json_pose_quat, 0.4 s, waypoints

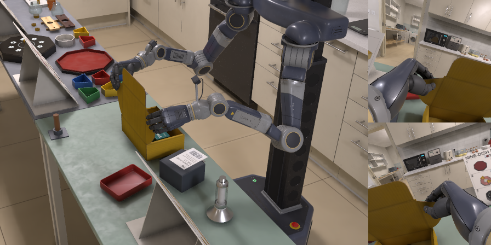R 643 -129 197, 46 73 -50, 89 -37 27, 4, tips 15 34 125, 21 52 126, 4 53 125, -13 53 122, -28 60 109. L 622 149 195, 56 -66 -51, -83 -48 -28, 2, tips 16 -35 125, 21 -51 125, 4 -54 125, -13 -51 123, -28 -55 109. Base. Camera 1152 1561 1118, -36 -77 -53, -91 41 2
{"right": {"position": [0.643, -0.129, 0.197], "rotation": [0.168, -0.681, -0.536, -0.469], "gripper": 0.004, "thumb": [0.015, 0.034, 0.125], "index": [0.021, 0.052, 0.126], "middle": [0.004, 0.053, 0.125], "ring": [-0.013, 0.053, 0.122], "little": [-0.028, 0.060, 0.109]}, "left": {"position": [0.622, 0.149, 0.195], "rotation": [0.132, 0.716, -0.490, 0.479], "gripper": 0.002, "thumb": [0.016, -0.035, 0.125], "index": [0.021, -0.051, 0.125], "middle": [0.004, -0.054, 0.125], "ring": [-0.013, -0.051, 0.123], "little": [-0.028, -0.055, 0.109]}, "base": [0.000, 0.000, 0.000]}

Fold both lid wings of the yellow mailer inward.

{"right": {"position": [0.631, -0.125, 0.196], "rotation": [0.173, -0.754, -0.457, -0.439], "gripper": 0.000, "thumb": [0.016, 0.051, 0.119], "index": [0.020, 0.043, 0.122], "middle": [0.004, 0.052, 0.124], "ring": [-0.012, 0.051, 0.121], "little": [-0.027, 0.060, 0.109]}, "left": {"position": [0.611, 0.145, 0.195], "rotation": [0.144, 0.784, -0.405, 0.449], "gripper": 0.000, "thumb": [0.016, -0.051, 0.119], "index": [0.020, -0.044, 0.123], "middle": [0.004, -0.052, 0.123], "ring": [-0.012, -0.048, 0.121], "little": [-0.028, -0.054, 0.109]}}
